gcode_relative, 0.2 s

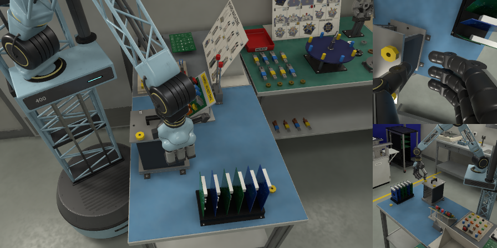R 619 248 229, -12 3 -99, 97 -22 -12, 32, tips 0 -58 177, 30 -2 169, 0 -3 168, -30 -3 168. Base. Camera 1076 30 928, -58 33 -75, 53 85 -4

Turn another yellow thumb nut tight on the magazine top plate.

G91 G1 X-20.3 Y13.7 Z-0.1 A0.0 B0.0 C0.0 S38.6
M100 (thumb) 0.0 -1.2 -0.5
